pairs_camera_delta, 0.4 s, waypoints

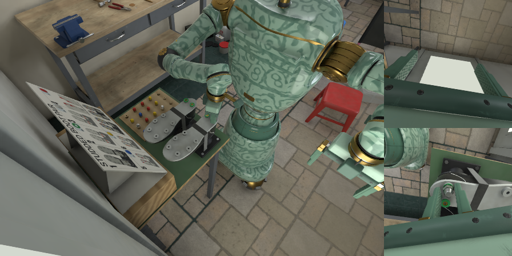R 87 -42 857, 3 58 82, -33 78 -54, 26. L 356 120 545, 2 58 82, 69 58 -43, 110. Base. Camera 830, -2 -58 -82

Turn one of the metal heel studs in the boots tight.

R: position x=+0 y=+1 z=+0 rotation rx=+0.1 ry=-0.4 rz=-0.7 grip=-26 | L: position x=+0 y=+0 z=+0
